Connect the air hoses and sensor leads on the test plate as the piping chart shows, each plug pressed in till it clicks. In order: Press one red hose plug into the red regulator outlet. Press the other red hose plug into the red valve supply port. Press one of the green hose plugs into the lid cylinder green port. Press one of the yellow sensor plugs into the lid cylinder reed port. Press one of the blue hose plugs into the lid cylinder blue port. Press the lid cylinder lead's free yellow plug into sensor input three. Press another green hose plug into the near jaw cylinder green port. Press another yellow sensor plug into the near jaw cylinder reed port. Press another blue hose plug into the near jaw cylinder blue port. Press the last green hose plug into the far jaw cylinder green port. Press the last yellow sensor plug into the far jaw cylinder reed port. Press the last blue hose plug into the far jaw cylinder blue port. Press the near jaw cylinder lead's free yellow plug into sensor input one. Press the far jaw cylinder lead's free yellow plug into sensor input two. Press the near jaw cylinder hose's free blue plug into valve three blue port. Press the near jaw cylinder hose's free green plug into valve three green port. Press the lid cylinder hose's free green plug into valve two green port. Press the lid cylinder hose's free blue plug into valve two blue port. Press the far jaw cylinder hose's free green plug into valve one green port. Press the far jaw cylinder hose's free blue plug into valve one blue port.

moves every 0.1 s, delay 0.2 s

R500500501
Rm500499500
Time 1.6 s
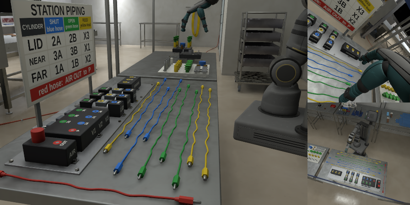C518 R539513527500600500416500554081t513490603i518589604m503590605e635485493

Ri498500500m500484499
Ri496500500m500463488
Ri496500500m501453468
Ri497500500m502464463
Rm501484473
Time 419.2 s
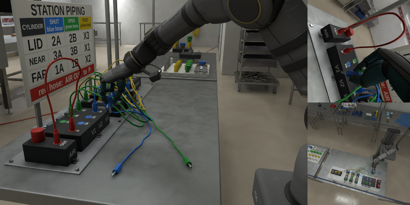C518 R469556433481594529403487479003t513529605i514550606m505538553e539491364

R473505517514493499500t502517493i502483493
R473506518513493499500t502519492i503481492
R473507518513494499500t502521491i504479491
R477510518510495499500t502523490i504478490
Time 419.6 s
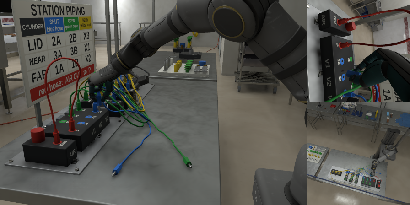C518 R458557439479587545406494467002t514529605i513550606m505538553e534497366

R483514516507497500500
R490514513
Rt501521491i503480491
Rt500514495i502484494
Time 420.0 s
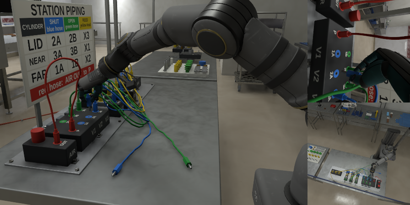C518 R450560444477581553408500461002t514530604i513550606m505538553e529504371

Rt500510497i501488496
hold
hold
Rt501512496
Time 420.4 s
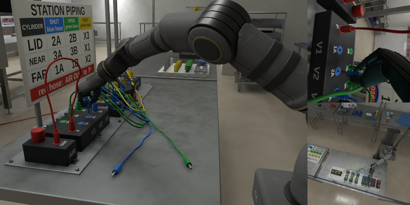C518 R449563447476580555408500460002t513529604i514550606m505538553e528506372

hold
hold
R499503501
R497507502
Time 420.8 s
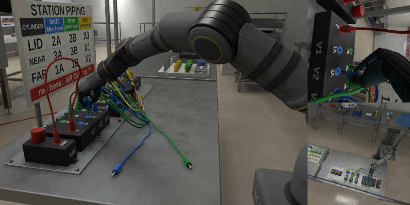C518 R449563447476580555408500460003t513528605i513550606m505538553e528506372

R497509502e495508501
R498509501
R500507500
R501507500
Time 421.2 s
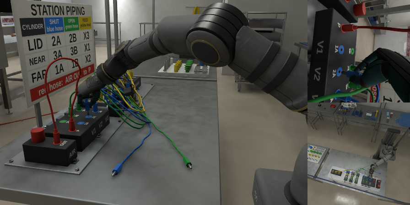C518 R448565447476580555408500460003t513528605i513550606m505538553e527508373

hold
hold
hold
Rt501514495i502487495
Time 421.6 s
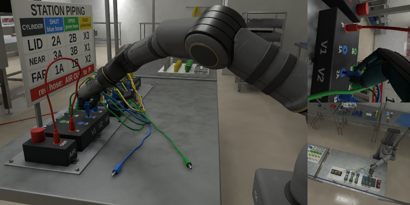C518 R448567447476580555408500460003t513528605i513550606m505538553e526509373

R501501500501500501500t501516494i503485494
R501501500501500502500
R501501500502500503500i502484494
R502502500t502518493i502481492
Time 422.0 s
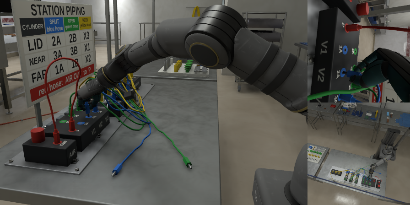C518 R448567447476580555408500460002t512529604i514550606m505538553e527508373

R502502500502500503500t503521491i504478490
Rt502519493i503481492
R501501501501500503500t503521491i504478490
R502502501501500502500t503524490i502475488
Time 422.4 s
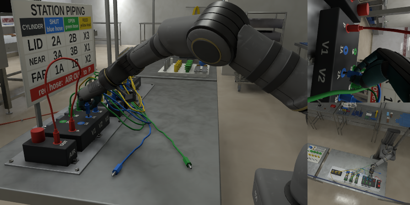C518 R449567447473578557408497460002t512529604i513550605m505538553e527507372

R503502502502500502500t505526488i498474486
R502501501502500502500t506528486i503471484
R502501501502500502500t507530485i504469483
R502501501502500502500
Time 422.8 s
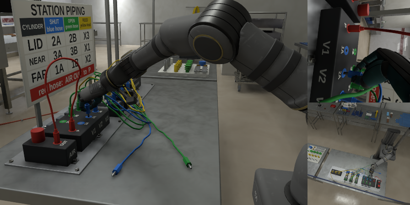C518 R449568447471576558409495460001t509530604i515549606m505538553e528506372

R502502501502500502500
R503506502501500502500
R503511504
R504515505
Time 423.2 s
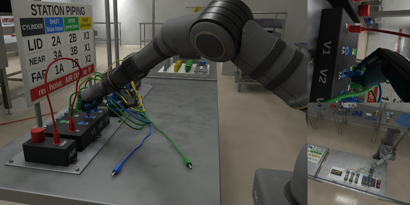C518 R449568446468574559409493459000t509530604i514549606m505538553e528505371

R504517505
R504514505
R503512506
R503511506
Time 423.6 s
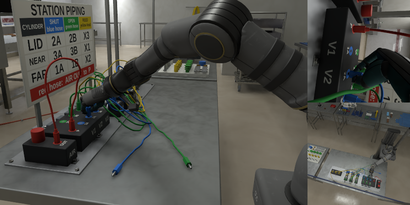C518 R449570446467573559409492459000t508531604i514550606m505538553e528506372

R503511506
hold
hold
hold
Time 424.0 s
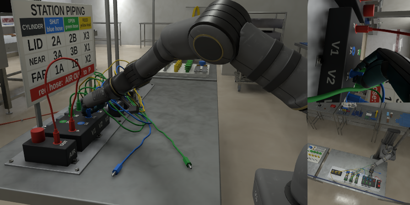C518 R450572447466573559409492459000t506532603i514550606m505538553e528506373

R501503503
R500499500
R500497500
R500497500
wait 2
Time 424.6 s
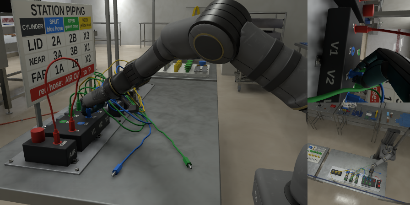C518 R450572446467574559409492459000t507532603i514550606m505538553e528506372

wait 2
R500499500t504516494i502483493
R500499499t499500500i500499500
R500497497t500499500i500501500
R501494494t500499500i499502500
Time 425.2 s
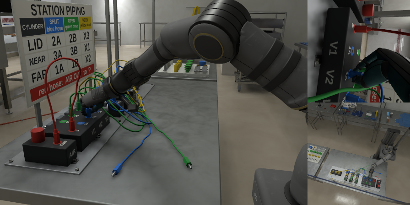C518 R449571447468574559409493459001t508531604i515550606m505538553e528506372

R504483489t501499499i500502499
R508471484t501499499i500503499
R512456481499500500500t502494500i499506500m500499504
R515450480496501499500t504494501i499504500m500499506
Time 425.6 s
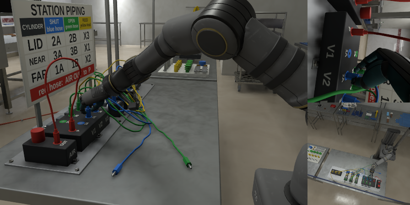C518 R450568444468574560409493460005t508528604i514552606m505538553e529504370

R520454483490501497500i499502500m500499507e522475486
R525466487483502494500m500500505
R528480491479503492500m500500504
R528488494477503492500t501500500m500500502
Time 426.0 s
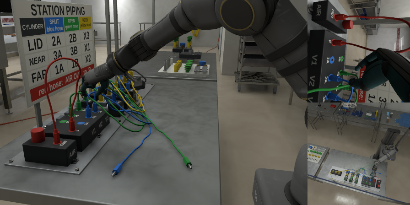C518 R455553438468576557409492460011t511523604i513557606m505536558e537493365

R528492495477503492500m500500502
R528493495477503492500
R528493495477503492500
R527493495478503492500
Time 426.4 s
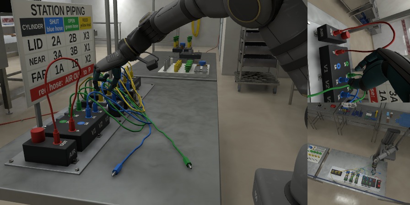C518 R466548434479592533406490466012t512522604i513557606m505536562e540490365

R527495495477503492500
R528496495478502492500
R528499494477502492500
R528500494478502493500e498505514
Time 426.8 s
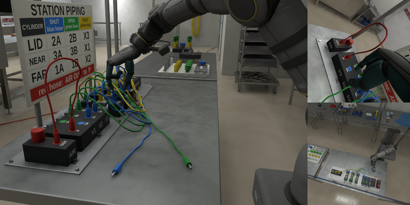C518 R475546431487599511405491472012t512522604i513557606m505536562e542490369

R529504494477503493500
R530506495478503493500
R530509494477503492500
R530511494478502492500
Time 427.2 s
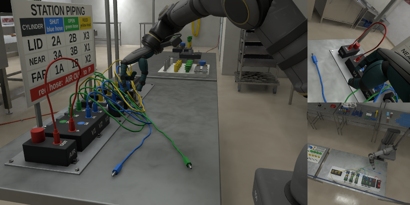C518 R486546428497598481403493477012t512522604i513557606m505536562e542491374

R531515493477502492500
R532518493478503493500
R533523493478503493500
R533525492478503493500e503510521
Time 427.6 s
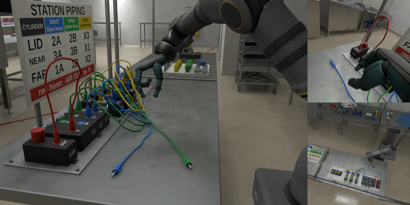C518 R498550425505589455402497482012t512522604i513557606m505536562e542494379

R533528492477502492500e507510524
R533529492478502492500e511510527
R531535493480502493500e511512528
R526540493483502494500e510516528
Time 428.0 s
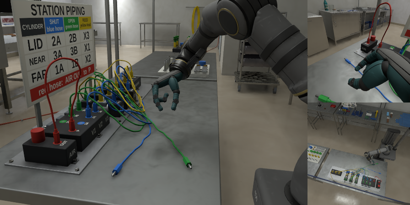C518 R510559421510573433401501486012t512522604i513557606m505536562e543497386

R517540495489501496500e505517523
R508534498e500517516
R503521499499500499500
R500510500
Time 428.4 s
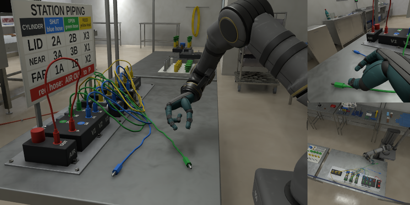C518 R518572419513558420401505487012t512522604i513557606m505536562e546502396

hold
hold
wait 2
R500503491500499500500
R501508481500497501500
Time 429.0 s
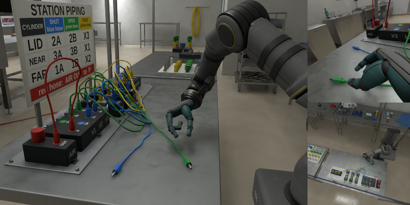C518 R519576419514558420401506487012t512522604i513557606m505536562e545505398

R501512471499495501500
R502515467500494500500
R502517470500495500500
R502519475500496500500
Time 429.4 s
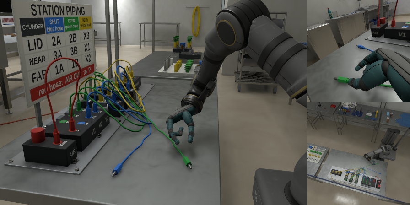C518 R519578414515558420401505485012t512522604i513557606m505536562e545504396

R501519484
R500518490
R500512496
hold
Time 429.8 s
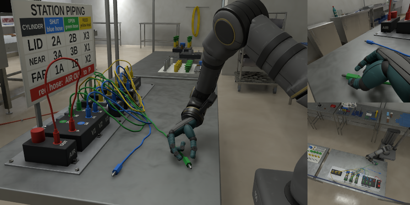C518 R520584404519558421402504479012t512522604i513557606m505536562e543503394

Ri499500500
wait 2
Rt500505500i499495500
hold
Ri499494500
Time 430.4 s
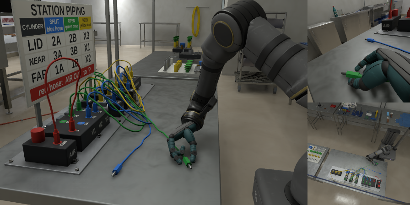C518 R520587403519557420402504479012t513522604i514556606m505536563e542504395

Rt500504500i500492499
Rt500504500i500491499
Rt500504500i500491499
Rt500505498i500491497
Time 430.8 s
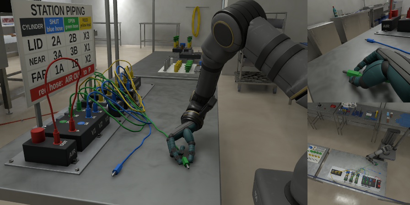C518 R520587403519557420402504479005t513527605i513554607m505536563e542504395

Rt501513495i502483493m500500498
Rt502521491i504475489m500500497
Rt503522491i504476489
Rt503522491m500500497
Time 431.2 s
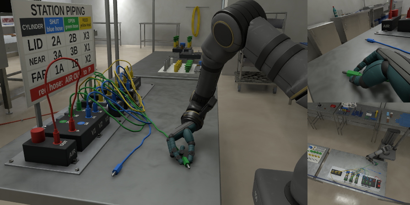C518 R520587403519557420402504479003t513528604i513551606m505536562e542504395

Rm500500497
R500495501
R500483502501499499500m500500497
R495471505504499501500e505482487
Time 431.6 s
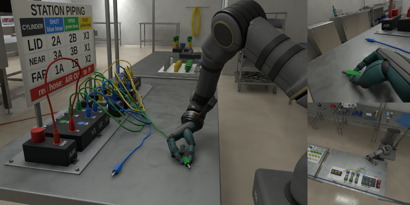C518 R520587403519557420402504479002t513529604i514550606m506536558e542504395

R489462507509498503500t503516494i502484494m500500497e507476481
R481464509514498505500t504510497i501490497
R476472510518498506500t504512496i501489496m500500498
R474480510520498507500t504510497i501490497m500501498
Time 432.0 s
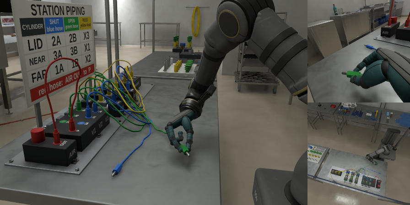C518 R519579405520561423402504478002t511529604i514549605m506536555e544499391

R473484510521497508500
R473484510522497508500m500501499
R473485510522497508500
R474485509522498507500i502489496
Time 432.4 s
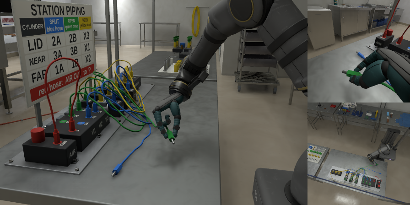C518 R509571409515581443403501476003t513528604i513550606m506537553e547492384

R474485509522498507500
R474485509522498508500t501513495i502487495
R473485509522497508500t501511496i501490496
R473486509522497508500t501513496i501489496
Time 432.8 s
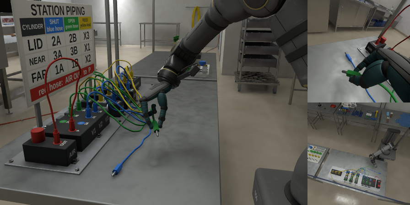C518 R499566413509594467404499473003t513528604i513550606m506538552e550487378

R473486509522497508500t502512496i502490497
R474487509522497508500t502513496i502489497
R473487509522498508500t502511497i502490497
R471488510522498507500t503513496i502487496
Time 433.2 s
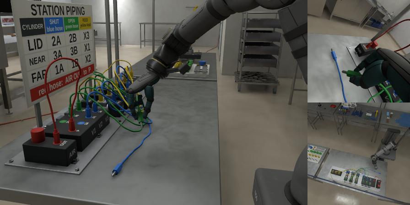C518 R490562417501599490405498469003t512528604i513550605m506538552e553484373

R467490511521498507500t502511496i501489496
R462493513520497507500t502513495i501487495
R456495515519497507500t502516494i502485494
R453498516517498506500t503518493i503484493e476514500
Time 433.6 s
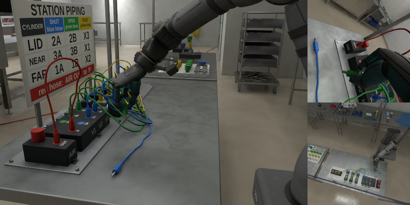C518 R478557422491598519406498465003t513528604i513550606m506538552e554483370

R452500516515499505500t503520492i503482492
R453502515513499505500t503522491i504480491
R455503516511499504500t503523491i504479491
R456504515510499504500t503523490
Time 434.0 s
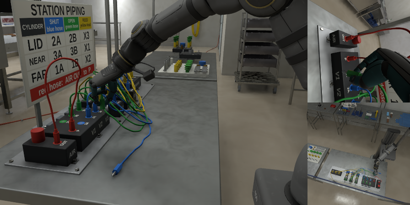C518 R462556428484591537407499463002t513529604i513549605m506538552e546487370

R455504515509499504500
R456505515509499504500t503522491i505477489
R457507515509499503500
R463511513507499503500
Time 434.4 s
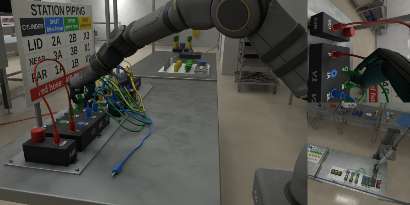C518 R446557433479585548408499461002t513529604i513550605m506538552e537495372

R471515509505499502500
R482515506
R491510503
Rt502516494i503483493
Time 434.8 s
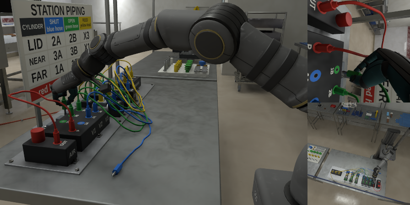C518 R434561437477581554408500460002t512529604i513549605m506538552e529507376

Rt501510497i502489496
hold
hold
hold
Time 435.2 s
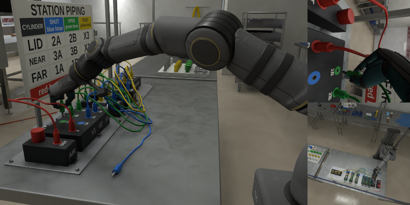C518 R432563437476580554408500460003t512528604i513549605m506538552e527510378

R500504500
R500508499
R500510499
R500509500
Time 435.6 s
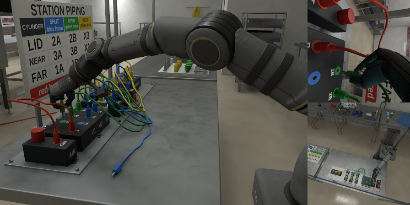C518 R432563437476580554408500460003t512528604i513549605m506538552e527510378

R501508501
R501507501
hold
R500502500
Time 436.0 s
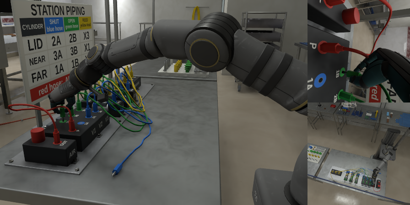C518 R432567437476580554408500460003t512528604i513549605m506538552e527511378

hold
hold
Rt502514496i502486496
Rt503520493i504480492
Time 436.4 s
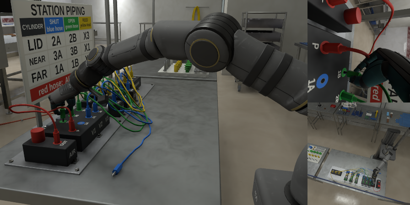C518 R432567437476580554408500460003t512528604i513549605m506538552e527511378

R500501501501500499500t504526489i505475488
R500502501501500498500t504529486i506472484
R500502501501500497500t505532484i507469482
R500503500501500497500
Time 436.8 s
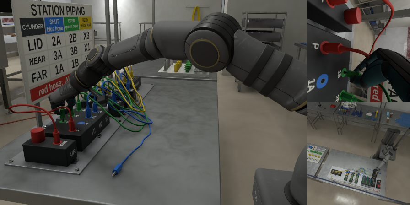C518 R432567437476580555408500460002t512528604i513549606m506538552e527511378

R501505501501500497500
R501508501
R502512502
R503516502
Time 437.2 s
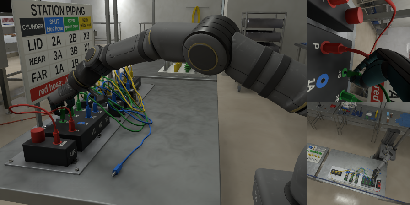C518 R432568437479580556408503460002t512529604i513548605m506538552e526512377

R504517503
R504517504
R503516505
R503511505
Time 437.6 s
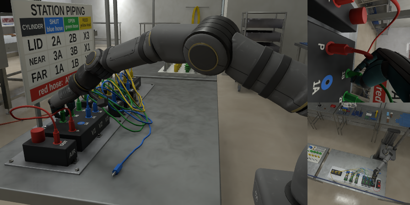C518 R432570437478580556408503460001t509530604i513549606m506538552e526512378

hold
R504508505
hold
hold
R501503502
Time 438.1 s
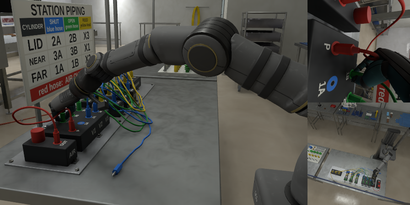C518 R432572437478580556409503460001t509530604i513550606m506538552e526513378

R500499500
R500497500
R500497500
hold
R501497501
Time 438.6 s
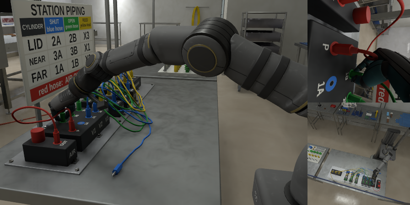C518 R432572437479580556408504460001t509530604i513549606m506538552e526513378

hold
hold
R500499500t506528486i506471484m500500501
R500499499t504515494i503484493m500500503
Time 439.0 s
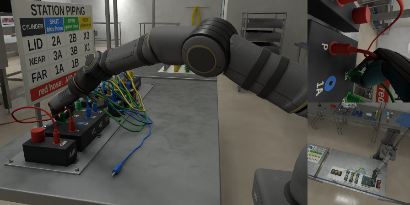C518 R432572437479581556408504460001t510530604i513549606m506538552e526513378

R501496497t502499500i500500499m500499507e498499494
R502491494t502493501i499507500
R504479488t503493500i499507499
R506467484t502494500i499507500
